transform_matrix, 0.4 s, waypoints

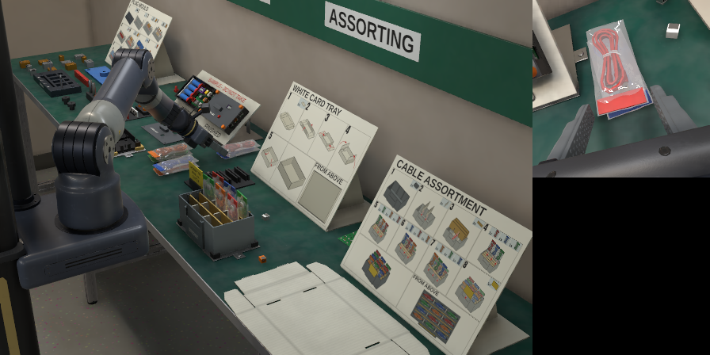R 619 466 34, 74 -5 -67, -6 -100 1, 66. Base. Camera -359 -1503 1000, 45 78 -44, 86 -51 0
matrix: 0.672 -0.058 0.738 0.619 -0.035 -0.998 -0.046 0.466 0.740 0.005 -0.673 0.034; gripper: 0.066
base: 0.000 0.000 0.000

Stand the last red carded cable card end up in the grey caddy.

matrix: 0.671 -0.056 0.739 0.623 -0.035 -0.998 -0.044 0.466 0.740 0.004 -0.672 0.030
